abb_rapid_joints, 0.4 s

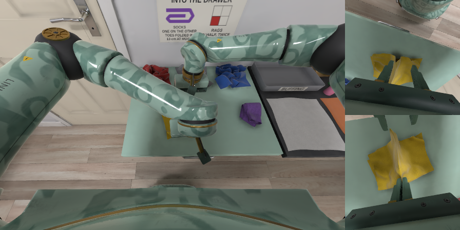R joints 101 20 -106 91 -107 88 37, 477 -60 832, -15 5 -99, -9 99 6, 3. L joints 97 0 -104 116 -145 103 -88, 345 -50 839, 24 0 -97, -9 100 -3, 47. Torso joints 254. Base. Head 0 60. Camera 168 0 1271, 50 0 -87, 0 -100 0
T_ROB_R: MoveAbsJ [100.6,20.0,-106.2,91.2,-107.3,88.1,37.3], vmax, fine, tool0;
T_ROB_R: g_MoveTo 2.8;
T_ROB_L: MoveAbsJ [97.0,-0.1,-104.5,116.3,-145.4,103.5,-87.5], vmax, fine, tool0;
T_ROB_L: g_MoveTo 47.1;
Set_torso [254.1];
Set_base [0.0,0.0,0.0];
Set_head [-0.1,60.3];

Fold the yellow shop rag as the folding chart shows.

T_ROB_R: g_MoveTo 0.5;
T_ROB_L: MoveAbsJ [98.0,8.6,-102.9,118.9,-139.6,100.7,-93.6], vmax, fine, tool0;
T_ROB_L: g_MoveTo 44.1;
Set_base [0.0,0.1,0.0];
